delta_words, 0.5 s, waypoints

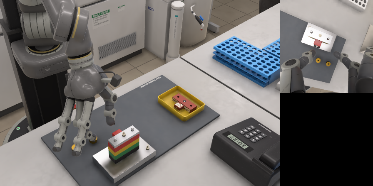R -97 646 621, 21 94 -28, -52 -14 -84, 57, tips 0 -46 176, 30 122 159, 0 34 178, -30 125 157. Base. Camera 769, 1 65 76, 100 -2 0

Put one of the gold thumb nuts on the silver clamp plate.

R left 27 down 10 away 4 tipaway 4 ccw 12 tipleft 7 close 16t500509500i500502498m500496500r500500499 B500500500
